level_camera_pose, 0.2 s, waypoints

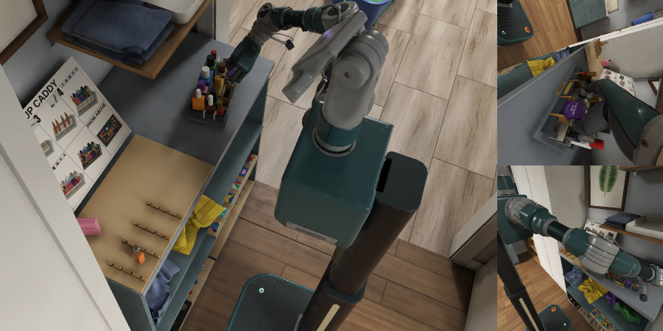R 23 1251 1151, -54 84 10, -21 -2 -98, 37, tips 14 20 124, 24 71 125, 6 72 125, -10 43 56, -22 42 51. Base. Camera 1321, 5 84 54, 100 -6 0
R506813538446584510479498402037t500500500i500500500m500500500r500500500l500500500 B500500500

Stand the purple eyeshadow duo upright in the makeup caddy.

R506814538446584510479498402022t502514497i499493499m499494498r500499500l501499501
